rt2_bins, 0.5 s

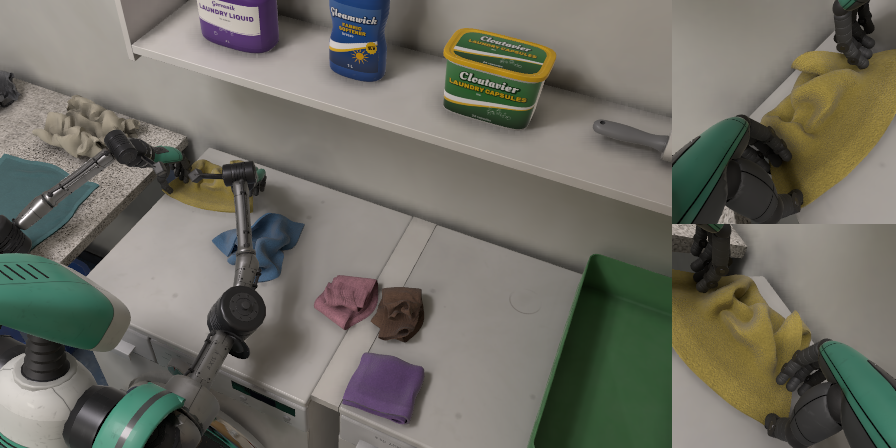R 779 17 867, 3 3 -100, 90 44 4, 34, tips 15 22 124, 21 71 125, 4 72 125, -13 72 122, -28 74 110. L 754 200 868, 5 -2 -100, -98 21 -6, 34, tips 15 -22 124, 21 -71 126, 4 -72 125, -13 -72 122, -28 -74 109. Base. Camera -224 -719 2066, 62 30 -72, 44 -90 0

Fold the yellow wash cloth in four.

0 128 128 127 128 128 128 161 129 127 128 128 128 128 128 128 128 128 128 128 128 128 128 127 128 124 128 128 128 162 128 129 128 128 128 128 128 128 128 128 128 128 128 128 128 128 128 128
